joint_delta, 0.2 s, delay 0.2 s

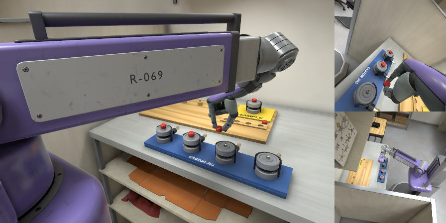R joints 26 88 44 35 -101 -109, 518 -115 101, 1 1 -100, 8 100 1, 0, tips 15 34 122, 16 63 122, 7 33 70, -8 29 64, -17 31 57. Torso joints 598. Base. Camera 28 -292 365, 75 54 -39, 57 -82 -7

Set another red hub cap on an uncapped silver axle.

R534501497478461451500t501509497i501492498m500500501r500500499l501500501 B500500500
